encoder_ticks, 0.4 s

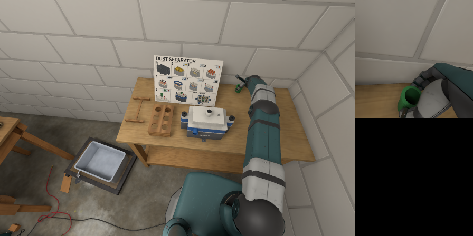R joints -1 84 36 19 31, 865 40 38, 13 31 -94, 92 -40 0, 42, tips 15 19 124, 21 76 126, 4 75 125. Torso joints 709. Base. Head 21 58. Camera 4 197 826, 49 19 -85, 35 -94 0
2040,3000,2456,2269,2398,42,15,19,124,21,76,126,4,75,125,709,0,0,2048,2283,2711

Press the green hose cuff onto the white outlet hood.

2041,3001,2456,2269,2398,35,16,25,123,21,68,124,4,71,125,709,0,0,2048,2283,2711
